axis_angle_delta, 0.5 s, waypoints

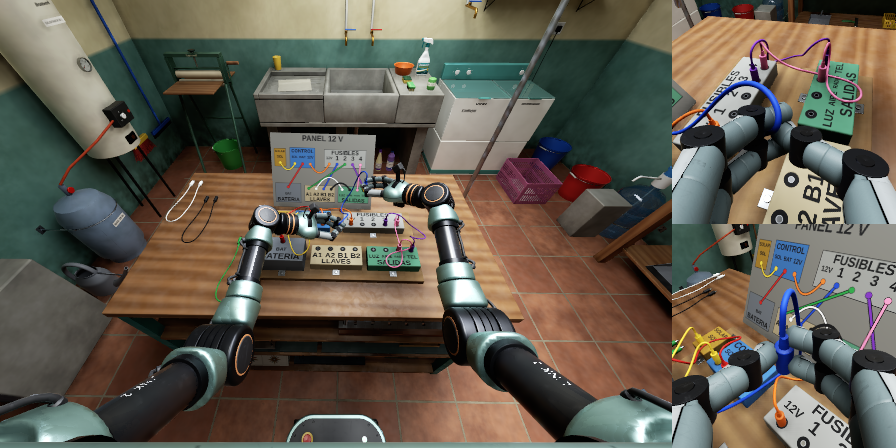R 748 -100 248, 66 68 -32, 69 -72 -8, 5, tips 0 -12 145, 12 9 147, -12 10 146. L 636 -12 169, 28 -86 -42, -96 -27 -10, 0, tips 0 -1 142, 12 -3 146, -12 0 145. Base. Head 0 48. Camera 134 -1 747, 67 0 -74, 0 -100 0

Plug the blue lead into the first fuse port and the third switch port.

right position: -3.7 2.2 14.3; rotation: 0.07 0.03 1.00 16.2; gripper: 0.0; thumb: 0.0 2.2 -1.1; index: 0.0 -1.7 -0.8; middle: 0.0 -1.6 -0.7
left position: -0.7 1.5 3.9; rotation: -0.43 -0.83 -0.35 4.9; thumb: 0.0 0.0 0.0; index: 0.0 0.4 -0.2; middle: 0.0 0.2 -0.2
base: 0.0 0.0 0.0
